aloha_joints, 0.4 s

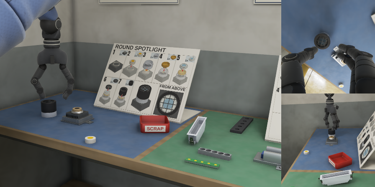R joints 127 18 -124 109 -59 26 -128, 712 -23 93, 1 1 -100, 58 -81 0, 63, tips 0 -43 176, 15 42 178, -15 42 178. Torso joints 504. Base. Camera -357 -812 402, 90 36 -23, 38 -93 1
[2.219, 0.319, -2.159, 1.901, -1.032, 0.456, -2.235, 0.41, 0.000, -0.043, 0.176, 0.015, 0.042, 0.178, -0.015, 0.042, 0.178, 0.504, 0.000, 0.000, 0.000]

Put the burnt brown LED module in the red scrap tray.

[2.257, 0.448, -2.228, 1.967, -1.039, 0.436, -2.329, 0.41, 0.000, -0.044, 0.176, 0.015, 0.042, 0.178, -0.015, 0.042, 0.178, 0.504, 0.000, 0.000, 0.001]
